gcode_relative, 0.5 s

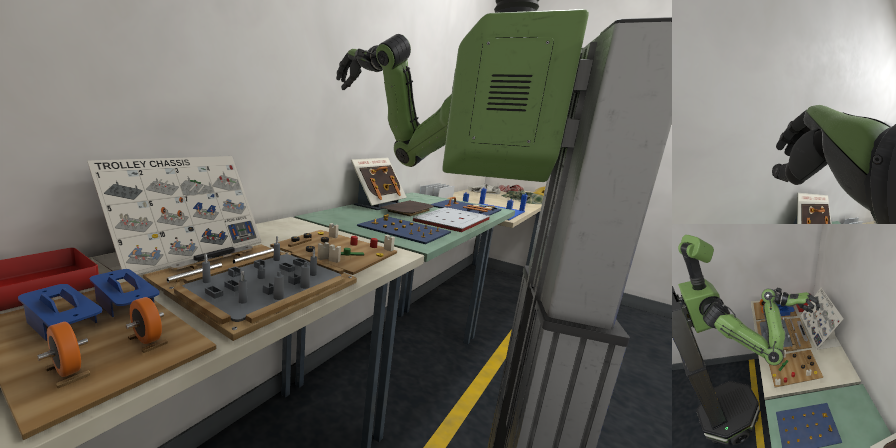R 482 -398 514, 60 -41 -69, 45 -54 71, 22, tips 15 28 125, 24 65 126, 6 65 125, -10 40 66. Base. Camera 84 723 383, 32 -91 -26, -94 -35 6

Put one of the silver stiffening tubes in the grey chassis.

G91 G1 X0.0 Y0.0 Z0.0 A0.0 B0.0 C0.0 S22.4
M100 (base) 0.0 0.0 16.1
